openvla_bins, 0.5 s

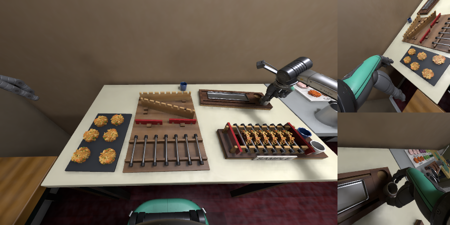R 493 -69 570, 0 67 75, 81 -44 39, 52, tips 15 13 125, 24 80 125, 6 80 125, -10 40 66, -22 40 59. L -404 -5 277, 0 67 74, -41 68 -61, 96, tips 15 12 123, 21 -106 124, 4 -106 125, -13 -107 122, -28 -104 102. Base. Camera 424, 0 -67 -74

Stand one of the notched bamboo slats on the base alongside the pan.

70 114 102 128 116 115 78 128 136 127 127 120 127 128 121 127 128 128 128 128 128 128 128 128 128 128 128 128 255 128 128 128 128 128 128 128 128 128 128 128 128 128 128 128 128 128 128
